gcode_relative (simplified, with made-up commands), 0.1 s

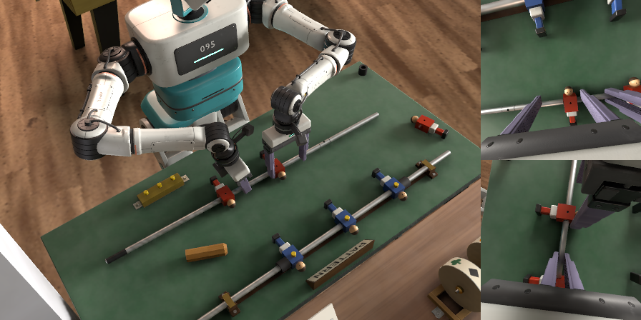R 445 -89 18, 1 24 -97, 100 -2 0, 15. L 470 45 44, 0 2 -100, -2 -100 -2, 99. Base. Camera 1186 -495 1172, -56 30 -77, 55 84 -7

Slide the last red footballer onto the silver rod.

T1 G91 G1 X0.2 Y0.1 Z-0.6 A-0.1 B0.0 C0.0 S0.0
T2 G91 G1 X0.6 Y11.1 Z8.2 A0.0 B-0.2 C0.0 S98.8
